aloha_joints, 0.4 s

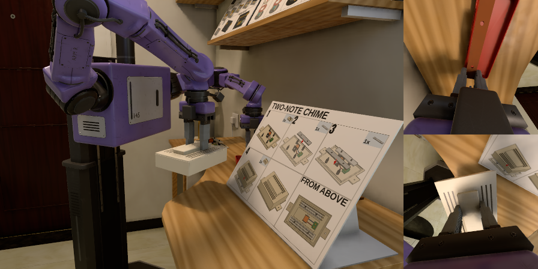R joints 138 31 57 127 101 77 -21, 351 -76 146, 1 1 -100, 97 -23 0, 41. L joints 114 68 61 121 -57 -96 12, 431 271 72, 0 0 -100, -92 -38 0, 21. Torso joints 680. Base. Camera 675 -781 334, -39 90 -20, 92 40 1
[1.993, 1.190, 1.062, 2.112, -0.994, -1.673, 0.206, 0.23, 2.415, 0.540, 0.999, 2.224, 1.755, 1.336, -0.363, 0.44, 0.680, 0.000, 0.000, 0.000]

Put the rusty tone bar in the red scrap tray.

[1.996, 1.200, 1.061, 2.118, -0.995, -1.674, 0.204, 0.00, 2.415, 0.536, 1.002, 2.221, 1.757, 1.338, -0.362, 0.34, 0.680, 0.001, 0.000, -0.032]
